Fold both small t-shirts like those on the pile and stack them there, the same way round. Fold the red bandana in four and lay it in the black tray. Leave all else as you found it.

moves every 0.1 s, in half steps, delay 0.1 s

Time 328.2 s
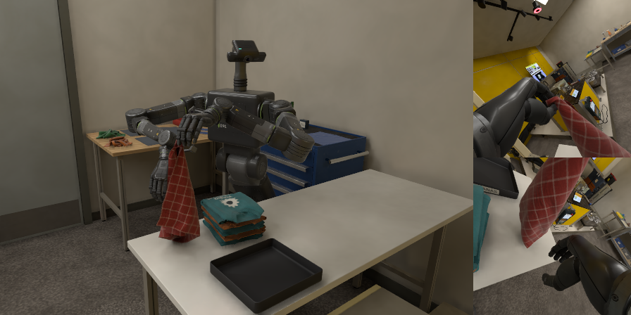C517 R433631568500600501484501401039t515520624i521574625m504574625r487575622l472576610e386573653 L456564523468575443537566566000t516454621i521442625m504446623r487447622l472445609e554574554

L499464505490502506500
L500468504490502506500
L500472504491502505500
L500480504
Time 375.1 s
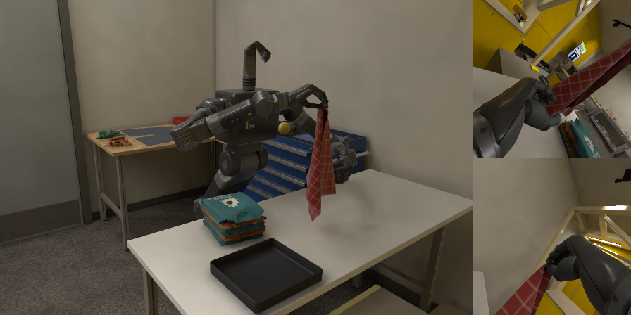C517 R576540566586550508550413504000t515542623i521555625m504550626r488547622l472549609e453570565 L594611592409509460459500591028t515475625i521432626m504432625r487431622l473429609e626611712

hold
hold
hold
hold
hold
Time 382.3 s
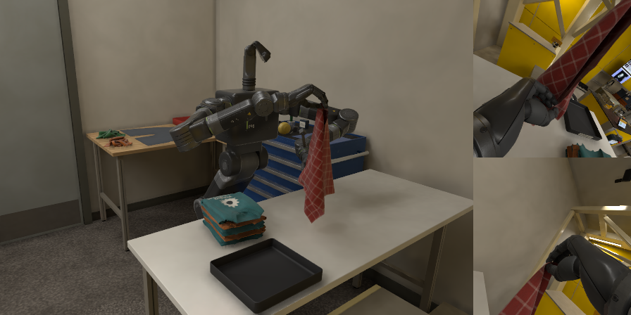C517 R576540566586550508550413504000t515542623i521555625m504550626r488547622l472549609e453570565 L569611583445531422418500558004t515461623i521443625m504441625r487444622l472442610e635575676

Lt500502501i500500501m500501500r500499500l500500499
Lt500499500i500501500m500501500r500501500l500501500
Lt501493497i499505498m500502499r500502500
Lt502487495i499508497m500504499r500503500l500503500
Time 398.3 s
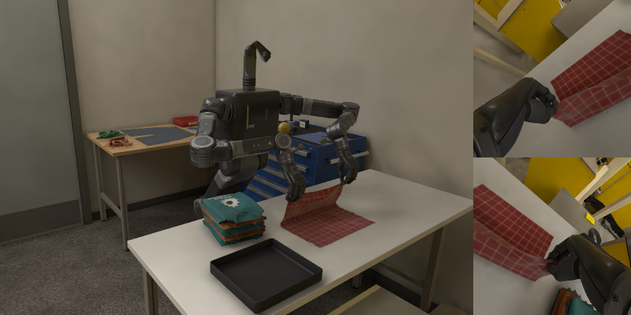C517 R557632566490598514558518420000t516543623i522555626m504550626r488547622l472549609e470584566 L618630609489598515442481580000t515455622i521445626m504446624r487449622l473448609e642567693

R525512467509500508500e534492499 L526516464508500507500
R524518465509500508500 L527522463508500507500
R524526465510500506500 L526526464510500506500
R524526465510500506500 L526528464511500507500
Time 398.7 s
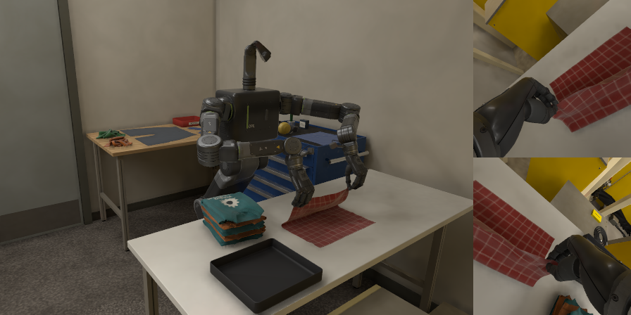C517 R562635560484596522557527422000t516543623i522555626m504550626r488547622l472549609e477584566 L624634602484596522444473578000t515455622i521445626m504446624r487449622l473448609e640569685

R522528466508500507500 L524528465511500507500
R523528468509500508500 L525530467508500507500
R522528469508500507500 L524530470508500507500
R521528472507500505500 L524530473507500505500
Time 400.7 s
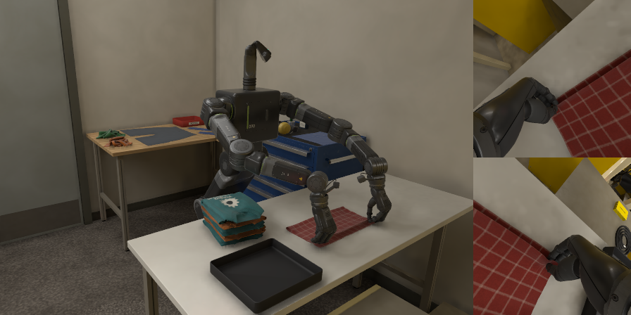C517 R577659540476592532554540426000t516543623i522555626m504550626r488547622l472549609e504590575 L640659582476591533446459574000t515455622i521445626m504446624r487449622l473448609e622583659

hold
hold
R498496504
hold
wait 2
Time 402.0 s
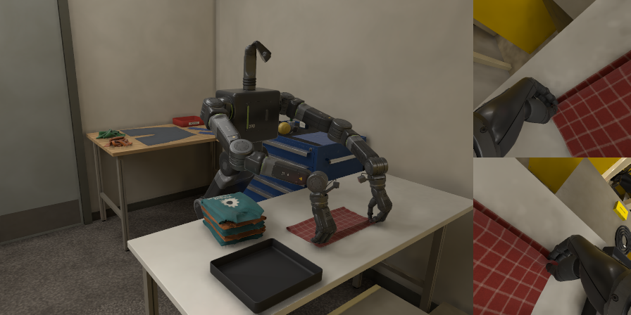C517 R577659540476592532554540426000t516543623i522555626m504550626r488547622l472549609e503590575 L641660582476591533446459574000t515455622i521445626m504446624r487449622l473448609e621583658

R499500498485500490500t499492501i499503499m500509499r500511500l500508500 L501496502484500488500t500510502i500497500m500495501r500492500l500495500e529494530
R500498500485500490500t499493502i499501500m500506500r500507500e473502490 L500498500485500490500t500510502m500496501l500493500
R500498500487500489500t499489501i500506500m500510500r500508500l500507500 L501498497485500490500t500512501i500494500m500495500r500493500l500493500
R501498497486500487500t500495500i500503500m500504500r500504500l500506500 L499500498485500490500t500505501i500497500m500498500r500497500l500495500
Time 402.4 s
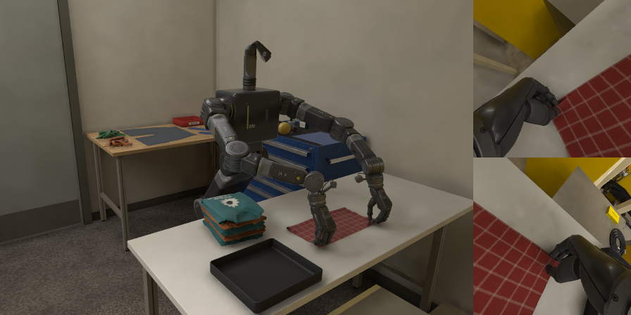C517 R577660539482596523556529423005t515537624i521557625m504557625r488557622l472557609e497591573 L641660581483596524444471577007t515464624i521442625m504442625r487442622l473440609e626582664

R501498497486500487500t500494500i500506500m500506500r500507500l500507500 L500498500484500488500t500505500i500495500m500495500r500495500l500494500
R500498500485500490500t500498500i500502500m500502500r500503500 L500496500485500490500t500502500i500497500m500497500l500497500
R500496500485500490500t500495500i500505500m500505500r500506500l500506500 L502496499485500490500t500504500i500495500m500495500r500495500l500495500
R502498499485500490500 L502498499487500489500
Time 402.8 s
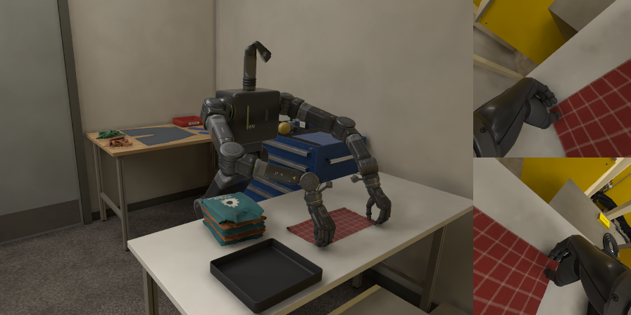C517 R578660538490599514558517420017t515531624i521563625m504563625r488563622l472565609e492592572 L642660580490599514442483580018t515470624i521437625m504437625r487436622l472434609e629582669

R502500496488500491500r500503500 L502500496488500491500
R505500493491500492500 L502500492490500494500r500499500
R507500489492500493500 L507498489492500493500
R512500484492500493500 L510498485492500493500e494500490
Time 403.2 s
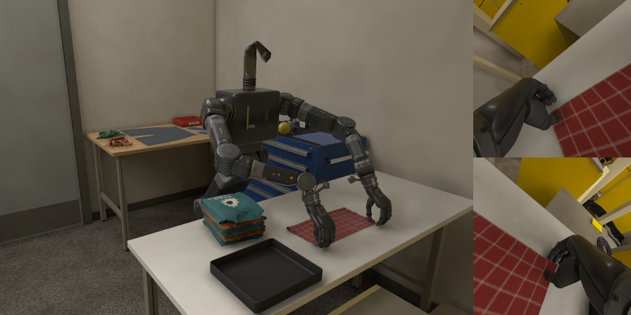C517 R579660537496600506559507419024t515528624i521566625m504567625r488567622l472568609e491594572 L643660578495600506441492581023t515472624i521434625m504434625r487433622l472431609e630583670

R516500479492500493500 L515498478492500493500
R517498474492500493500t500498500i500502500m500501500r500501500l500502500 L519498473492500493500t500502500i500499500m500498500r500499500l500499500
R515494478 L515494478493500495500
R508488486495500496500t500497500i500502500m500502500r500502500l500503500 L509490488t500503500i500498500m500498500r500498500l500498500
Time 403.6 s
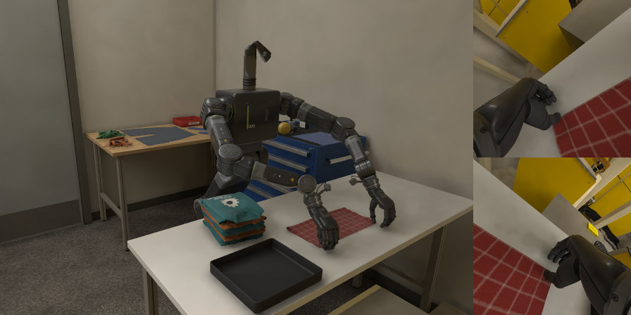C517 R583661532500600500559500419025t515527624i521567625m504567625r488567622l472569609e494594573 L647660573500600500441500581025t515473624i521433625m504433625r487433622l472431609e628584667

R506480494495500496500 L503482494496500498500r500498500l500498500
R501474497494500497500t500498500i500502500m500503500r500503500l500502500 L502474496495500496500t500502500i500497500m500498500r500497500l500497500
R501470497m500502500r500502500 L502468499495500496500i500498500
R499468498496500498500t501498500i500503500m500502500r500503500l500502500 L500468500495500496500t500502500i500498500m500497500r500498500l500498500
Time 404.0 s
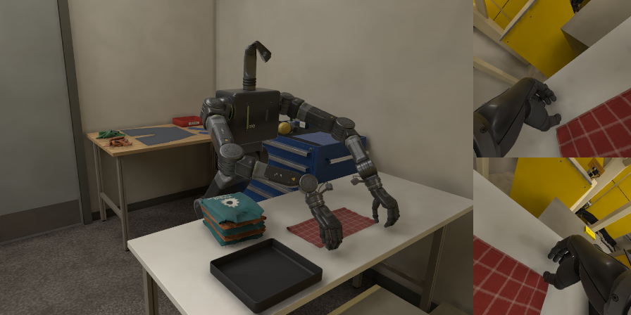C517 R584657530502600497559497419030t514524624i521569625m504570625r488570622l472572609e493593572 L648657572502600497441503581030t514476624i521431625m504431625r487430622l472428609e629582668

R498468501496500498500e492484491 L498468501496500498500l500498500
R498468504496500498500t500497500i500502500m500502500r500502500l500503500 L498468504496500498500t501503500i500498500m500498500r500498500l500498500
R496468505 L496466505i500498500l500498500
R495466507499500498500t500498500i500502500m500502500r500502500 L495466507497500499500t500503500i500498500m500498500r500498500l500498500
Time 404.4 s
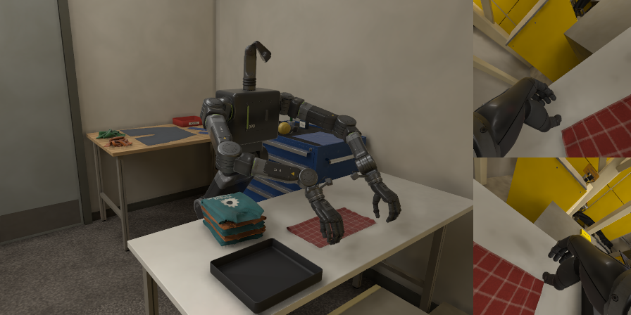C517 R584651530503600495559494419035t515522624i521572625m504572625r487573622l472575609e491590570 L648651572504600495442506581035t515478624i521428625m504428625r487428622l472426609e631580670

R495466507498500497500 L495466507497500499500e510480510
R493468508t500498500i500502500m500502500l500502500 L493470508i500498500m500498500r500498500l500498500
R493470508497500499500 L493470508499500498500t500501500
R493474508 L493474508
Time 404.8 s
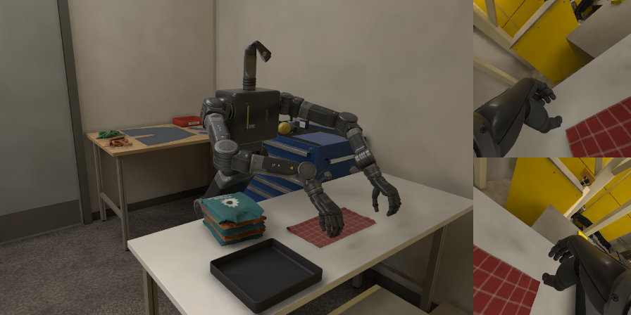C517 R583645531505600494559492419039t515520624i521574625m504574625r487574622l472576609e488588569 L647645573504600493442508581039t515480624i521426625m504426625r487426622l472423609e633576673

R496482505 L494482506
hold
hold
hold
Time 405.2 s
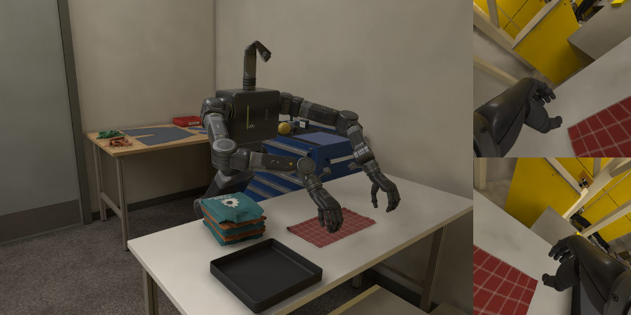C517 R583642532505600493559492419040t515519624i521574625m504574625r487574622l472577609e488588569 L647642574505600493442508581040t515481624i521426625m504426625r487425622l472423609e634575674

B501496500
B505484500
B509469500
B512459500
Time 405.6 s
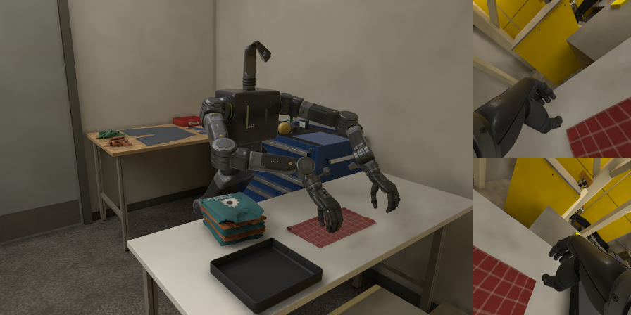C517 R580642528504600492559491420040t515519624i521574625m504574625r487574622l472577609e484588564 L644642570504600493441509581040t515481624i521426625m504426625r487425622l472423609e630575668

B512458500
B510466500
B505481500
hold
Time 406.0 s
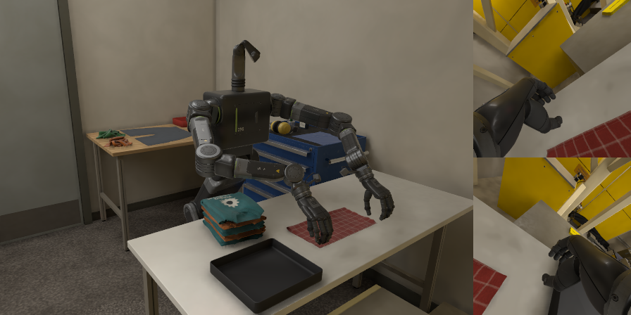C517 R568643513505600494559492419040t515519624i521574625m504574625r487574622l472577609e474588552 L632642555506600494442508581040t515481624i521426625m504426625r487425622l472423609e621575657

hold
hold
hold
hold
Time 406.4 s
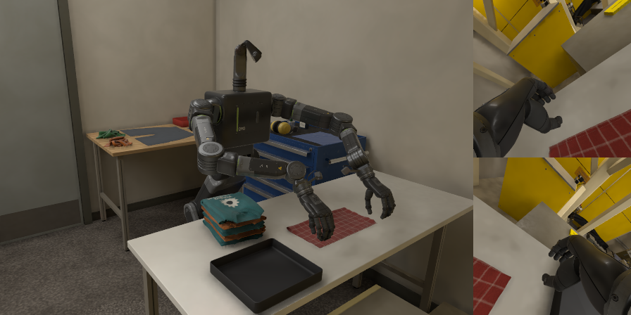C517 R571642517504600493559491420040t515519624i521574625m504574625r487574622l472577609e475588552 L635642558505600493441508581040t515481624i521426625m504426625r487425622l472423609e621575658

hold
L498496501
hold
hold
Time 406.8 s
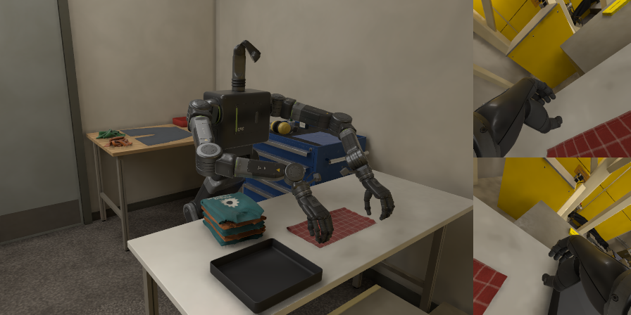C517 R570642515505600493559492419040t515519624i521574625m504574625r487574622l472577609e475588552 L634642557505600493442508581040t515481624i521426625m504426625r487425622l472423609e621575657

hold
R494494510 L500498507500506500500
R489490520 L499498514500512500500
R486486529503500501500 L500498521500516500500
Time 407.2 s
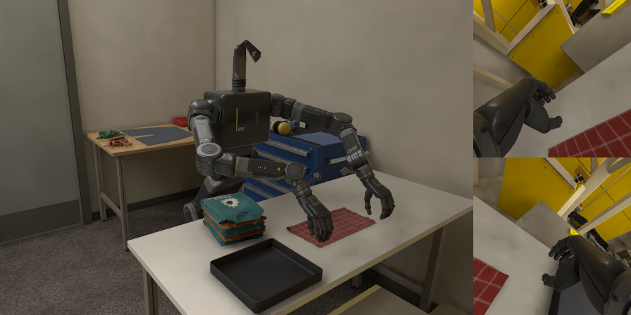C517 R569642517505600493559492420040t515519624i521574625m504574625r487574622l472577609e474588552 L634642558505600493444508583040t515481624i521426625m504426625r487425622l472423609e622575659

R486484531r500501500 L500496523500520500500
R485482534 L501498525503520501500
R483484535501500502500 L501498525503522501500t500501500m500499500r500499500
R482484538504500502500 L499498526503524501500
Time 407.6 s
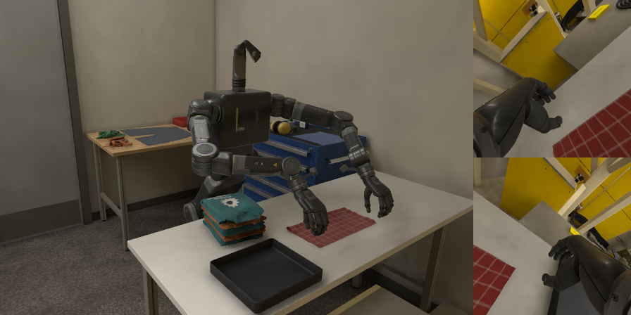C517 R566639524504600494559493419040t515519624i521574625m504574625r487575622l472577609e470587551 L634642563503600494456507590040t515481624i521426625m504425625r487425622l472423609e624574664

R481484539 L500496528500524500500
R480484541504500502500 L501498530500526500500
R481486543 L501498530502526499500i500499500l500499500
R479486544504500502500e488492495 L499498531503528501500
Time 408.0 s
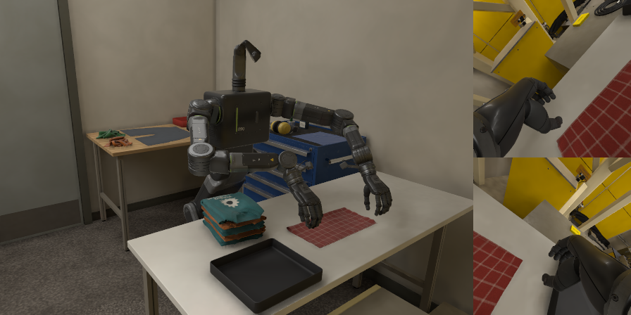C517 R563636531503600496559495419040t515519624i521574625m504574625r487575622l472577609e467587551 L635643568503600494473506596041t515481624i521425625m504425625r487424622l472423609e627573670

R479486547t500499500i500501500m500501500 L496498530501528502500t500501500i500499500
R479486547504500502500 L499500531501528502500
R479490547 L496500530503530501500m500499500r500499500l500499500
R477492548504500502500 L497500532503530501500e504498516
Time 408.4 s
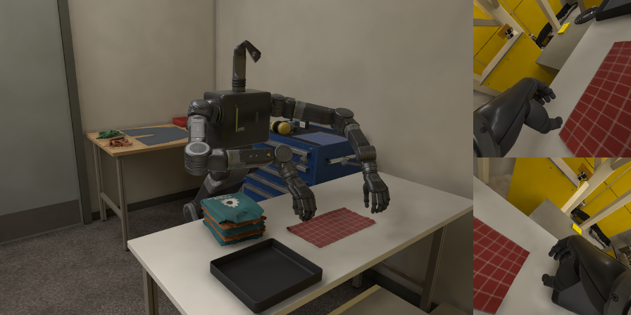C517 R559634541501600498559498419042t515519624i521575625m504575625r487575622l472577609e464587550 L634643574501600495492505600043t515482624i521424625m504424625r487424622l472422609e628573675

R475494549504500502500l500501500 L495500531503532501500t500501500i500499500
R476494551504500502500 L495498531502532499500
R476498551504500502500 L493500532502532499500
R477498548505500504500 L493500532500530500500
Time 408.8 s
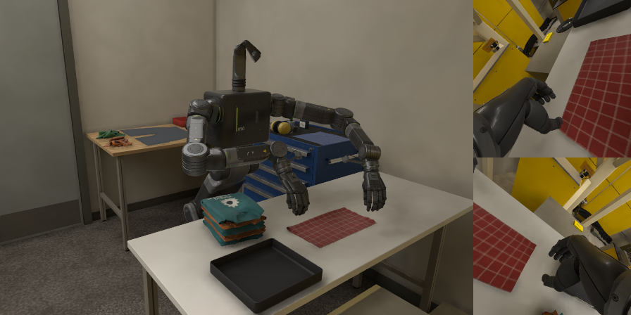C517 R554633551500600500559500419042t515518624i521575625m504575625r487575622l472578609e462588551 L634643580500600496514504599044t515483624i521424625m504424625r487423622l472421609e629574679

R477500548505500504500 L493502532500530500500
R475500549504500502500e496502500 L490502531500532500500
R476500551504500502500r500501500 L490504531500532500500
R475500549504500502500 L491504533500530500500
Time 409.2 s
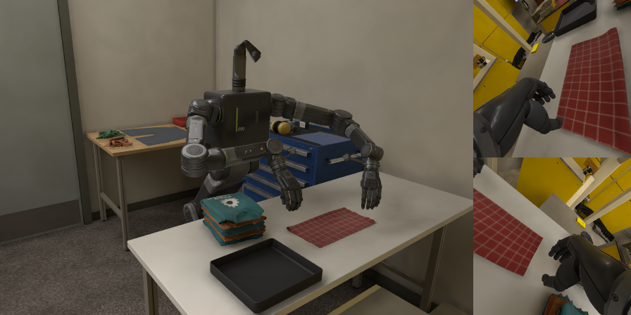C517 R550633560498600503559503419042t515518624i521575625m504575625r487576622l472578609e461588551 L632644586499600496534504594044t515483624i521424625m504424625r487423622l472421609e629577683

R477502548505500504500 L492506530502530499500
R477502548505500504500 L492508530502530499500
R479502547 L491510528500530500500
R478504545504500502500 L490510527500528500500
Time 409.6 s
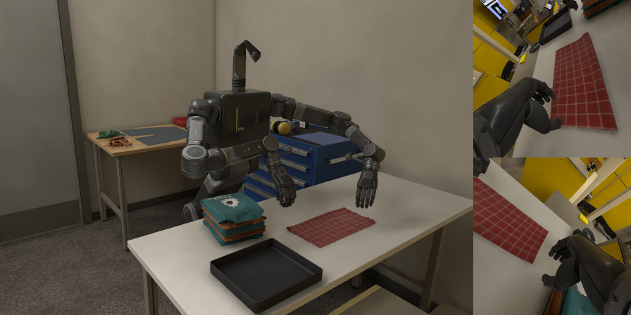C517 R545634570496600505558507419042t515518624i521575625m504575625r487576622l472578609e462591552 L631646592499600497553504585044t515483624i521424625m504424625r487423622l472421609e628579685

R479506544504500502500t500499500i500501500m500501500 L491510524501526502500
R478506542505500504500e504506502 L491512521500526500500
R480506541504500502500e505504501 L492514518500524500500
R481506539504500502500 L493514516502524499500
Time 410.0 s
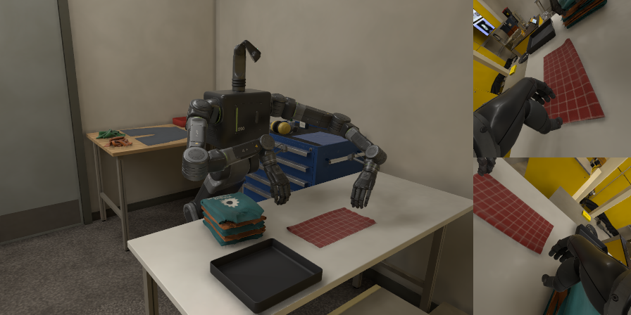C517 R542635577494600508558510419043t515518624i521576625m504576625r487576622l472578609e462592553 L630648596498600497566504575044t515483624i521424625m504424625r487423622l472421609e628581685

R481506539504500502500 L494516513502522499500
R483506535 L494518510500520500500
R483506531503500501500 L496524509500518500500
R485508530503500501500 L495534507500516500500e493512479
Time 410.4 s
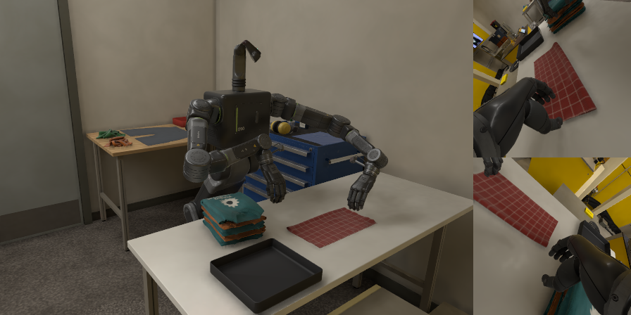C517 R538637586493599510558512419044t515518624i521576625m504576625r487576622l472578609e464595554 L629653599497600498577504564044t515483624i521424625m504424625r487423622l472421609e627584682

R486506524504500502500 L496540505500514500500
R491504517 L497528502
hold
hold
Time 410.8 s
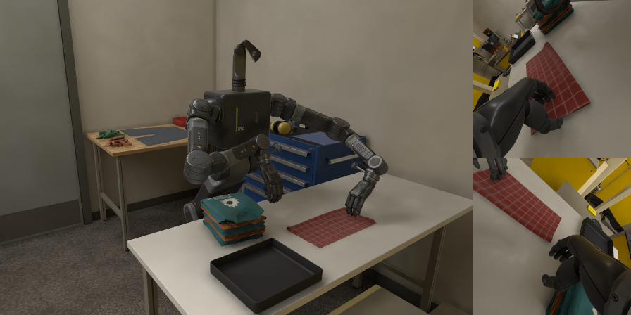C517 R537638589492599512558514420044t515518624i521576625m504576625r487576622l472578609e464597555 L629659599497600498581504559044t515483624i521424625m504424625r487423622l472421609e625586679

hold
hold
R497498499
R496498498 L497498499
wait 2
L497496499
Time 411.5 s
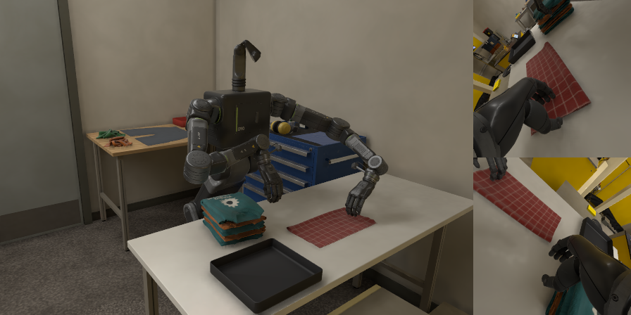C517 R537638589492599512558514420044t515518624i521576625m504576625r487576622l472578609e464596555 L629659599497600498581504559044t515483624i521424625m504424625r487423622l472421609e625586679

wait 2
L500504500
L503508498
L502512499
L502508499
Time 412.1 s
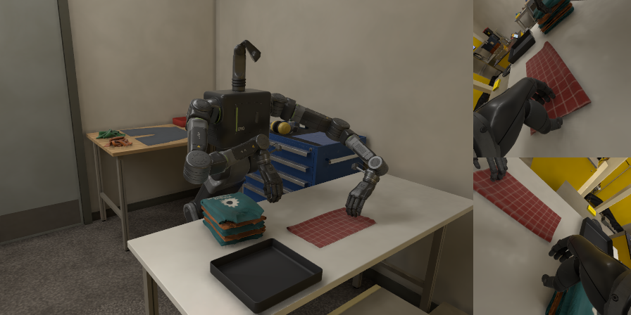C517 R537638589492599512558514420044t515518624i521576625m504576625r487576622l472578609e464596555 L629660599497600498581504559044t515483624i521424625m504424625r487423622l472421609e625587677

L498506501
Lt500498500i500502500m500502500r500502500l500502500
R498500501 L496502500t500494500i500503500m500501500
L495502499t501488498i500506499m500503499r500504500l500504500
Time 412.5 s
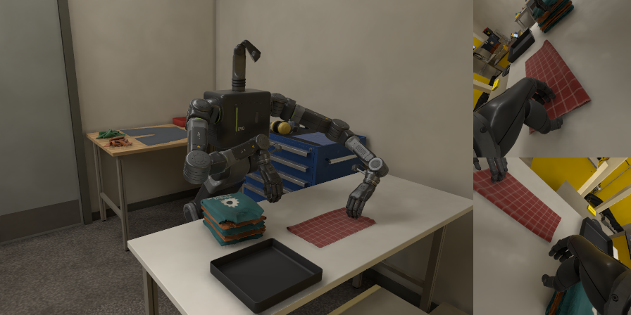C517 R536638589492599512558514420044t515518624i521576625m504576625r487576622l472578609e464596555 L629661599497600498581503559042t515482624i521425625m504425625r487425622l472423609e625587677

L494502497t501482497i500508499m500504499r500505500l500505500
L492502498t501485497i500507499m500505499r500505500l500505500
L492500498t501487497i499507499m500506500r500505500l500505500
L493498500t501490497i499508498m500506499r500505500l500505500
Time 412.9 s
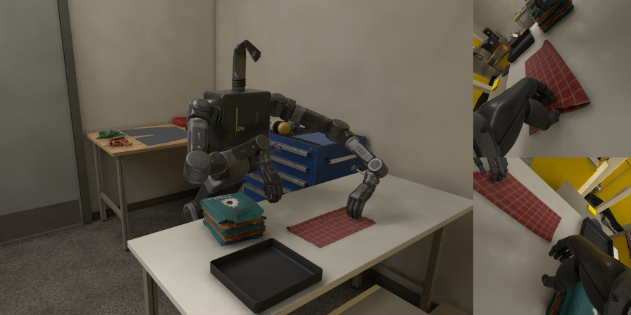C517 R537638589492599512558514420044t515518624i521576625m504576625r487576622l472578609e464596555 L628662598497600498581504559017t516464621i521434624m504430624r487431622l472429609e624587677

L495498499t500492498i500507499m500505500r500505500l501505500
L495498499t500495499i500505499m500504499r500504500l501504500
L494498497t500496500i500504500m500504500r500504500l500504500
L494498497t500496499i500504499m500504499r500504500l500504500
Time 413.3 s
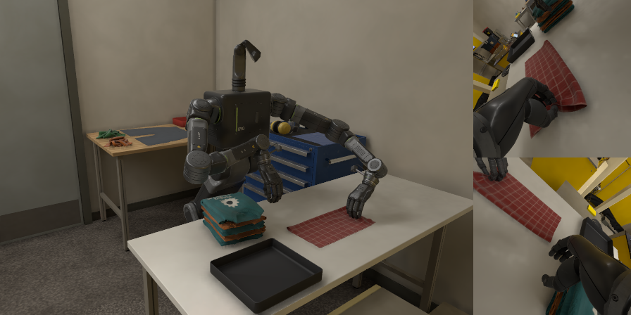C517 R537638589492599512558514420044t515518624i521576625m504576625r487576622l472578609e464596555 L628662598497600498581504559003t517457620i521441623m504436624r487436622l473435609e624587677

L494496497t500496499i500504499m501504500
L494496497t500495498i500505499m501503500r500503500l500503500
L494498497t500494498m500503500
L492498498i500505499r500503500l500502500
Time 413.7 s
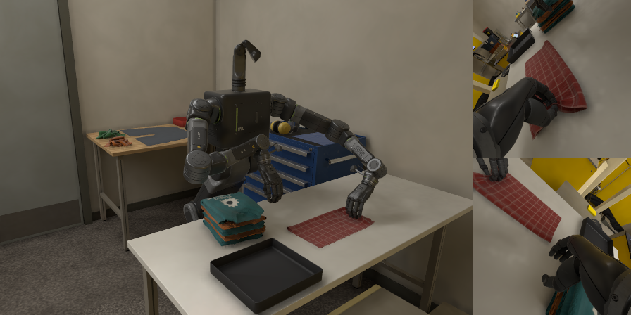C517 R537638589492599512558514420044t515518624i521576625m504576625r487576622l472578609e464596555 L627662597497600498581504559000t516456620i521442624m504440624r487440622l472439609e624588676

L492498498t501493498i500506499m500502500l500502500
L494498497m500503500r500502500l500502500
L494498497t501492497i500507498r500502500l500502500
Lt500491497i499508498m500503499r500502500l500502500
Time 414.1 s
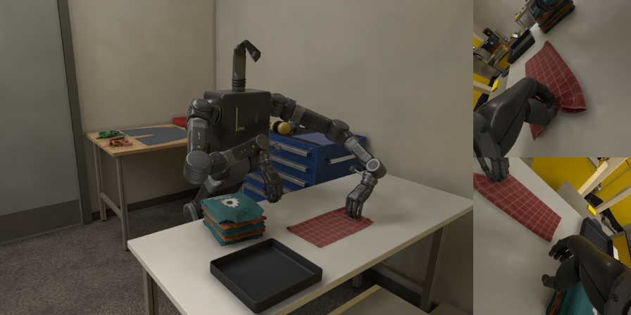C517 R537638589492599512558514420044t515518624i521576625m504576625r487576622l472578609e464596555 L626662596497600498581504559000t517456621i521442624m504442624r487443622l472441609e624588676

L495498499m500503499l500502500
Lt500490496r500502500
Li500509497m500504499l500502500
Lt501489496
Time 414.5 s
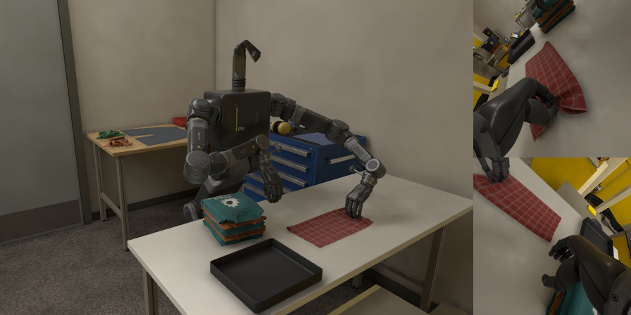C517 R537638589492599512558514420044t515518624i521576625m504576625r487576622l472578609e464596555 L625661596497600498581504559000t516457621i521442625m504443624r487445622l472444609e624588676

Lr500501500
L498500501
Li499510497m500504499r500501500l500501500
Lt501488495
L498496501r500501500
L498490501i500510496m501504498r500501500
L498484501l500501500
L497478499r500501500
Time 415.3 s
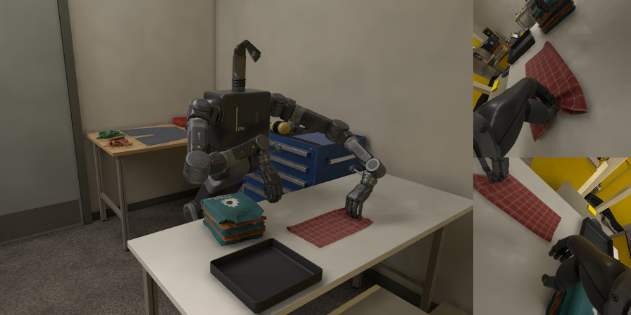C517 R537638589492599512558514420044t515518624i521576625m504576625r487576622l472578609e464596555 L625661596497600498581504559000t517457622i521443625m504444625r487447622l472445609e624587676

L495472499m500504498
L494470497
L492468498
L492470498
